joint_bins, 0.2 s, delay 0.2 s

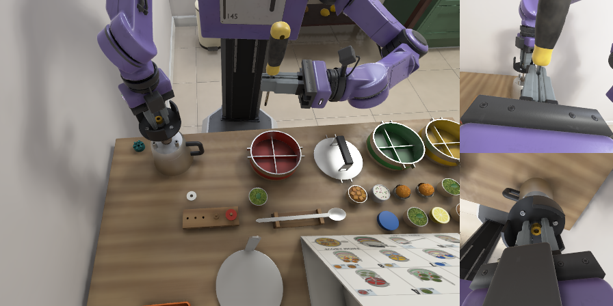R joints 153 -3 0 92 22 -72 -16, 535 -229 196, 0 0 -100, 59 -81 0, 20. L joints 62 47 126 102 132 55 -81, 505 21 299, -2 -100 -1, -100 2 0, 5. Torso joints 702. Base. Camera 896 -50 674, -50 -1 -87, -3 100 1

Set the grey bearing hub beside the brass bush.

119 130 127 115 128 123 129 0 128 128 128 128 128 128 128 0 128 128 128 128
